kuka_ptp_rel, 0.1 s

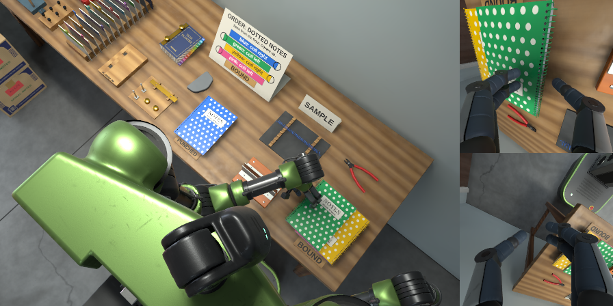R joints 32 -13 132 -15 -82 -159, 348 -423 163, -1 0 -100, -56 83 0, 30, tips 0 -24 145, 12 23 147, -12 23 147. L joints -32 5 97 -11 -107 -64, 428 -40 61, -3 -47 -88, 6 88 -47, 50, tips 0 34 145, 12 -33 146, -12 -33 147. Torso joints 706. Base. Camera 33 -53 1336, 26 23 -94, 65 -76 -1

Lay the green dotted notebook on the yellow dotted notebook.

R: GRIP(30.1)
L: PTP_REL {A1 -0.62, A2 0.42, A3 -0.43, A4 0.05, A5 -0.11, A6 0.63}
